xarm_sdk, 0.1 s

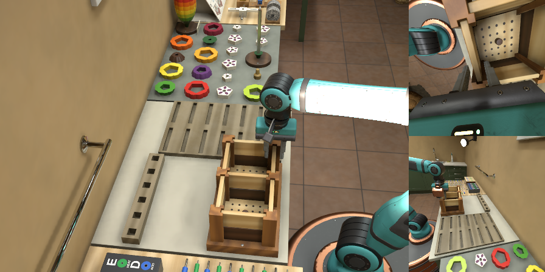R 294 -187 938, 0 0 -100, 91 -41 0, 34. Camera 723 760 1928, -17 -73 -66, -96 27 -5
arm.set_servo_cartesian([294.5, -186.7, 937.7, 180.0, 0.0, 66.0])
arm.set_gripper_position(261)

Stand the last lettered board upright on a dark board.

arm.set_servo_cartesian([293.2, -185.5, 978.0, 179.9, -0.1, 66.0])
